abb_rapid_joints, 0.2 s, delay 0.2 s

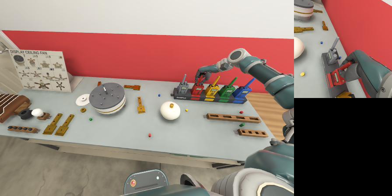R joints 81 74 -82 72 116 -64 -37, 560 -429 953, -9 13 -99, 86 52 -1, 0, tips 14 35 124, 16 57 125, 7 44 69, -10 40 62, -21 39 55. Torso joints 667. Base. Head -9 50. Camera 129 -18 1383, 63 -10 -77, -16 -99 0
MoveAbsJ [81.2,73.6,-81.5,72.0,115.8,-63.6,-36.9], vmax, fine, tool0;
g_MoveTo 0.0;
Set_thumb [13.8,35.3,123.7];
Set_index [16.5,56.7,125.3];
Set_middle [6.7,43.9,69.5];
Set_ring [-9.8,39.8,61.6];
Set_little [-20.6,39.4,55.1];
Set_torso [666.6];
Set_base [0.0,0.0,0.0];
Set_head [-9.2,50.1];

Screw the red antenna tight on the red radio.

MoveAbsJ [82.2,81.0,-84.8,91.8,83.4,-50.4,22.5], vmax, fine, tool0;
g_MoveTo 0.2;
Set_thumb [18.2,62.7,111.2];
Set_index [21.2,29.9,111.5];
Set_middle [6.7,43.9,64.7];
Set_ring [-9.7,40.6,56.9];
Set_little [-21.0,40.3,51.9];
Set_base [0.0,-0.2,0.0];
